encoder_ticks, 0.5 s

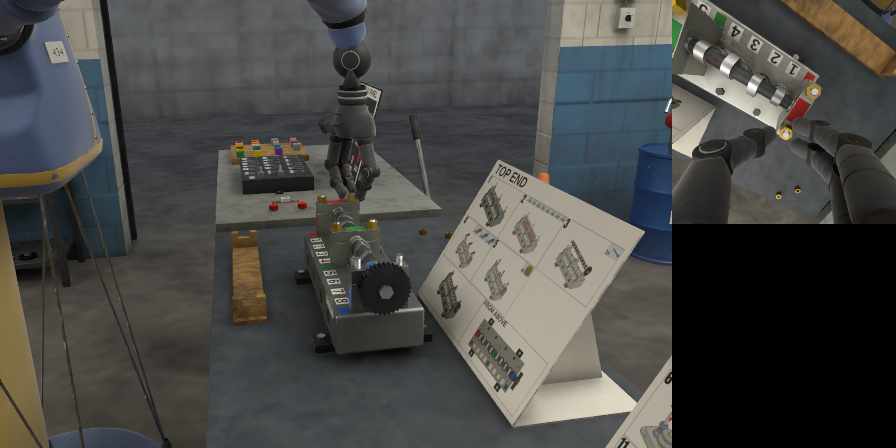R joints 109 29 -118 108 -67 10 46, 732 -116 182, 0 1 -100, -52 86 0, 18, tips 0 -21 176, 15 20 178, -15 20 178. Torso joints 743. Base. Camera 561 -1335 513, 10 94 -31, 99 -11 -2
3286,2379,707,3276,1283,2158,2569,18,0,-21,176,15,20,178,-15,20,178,743,0,0,2048

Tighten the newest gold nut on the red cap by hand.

3329,2354,641,3280,1345,2179,1932,18,0,-21,176,15,20,178,-15,19,178,744,0,0,2048
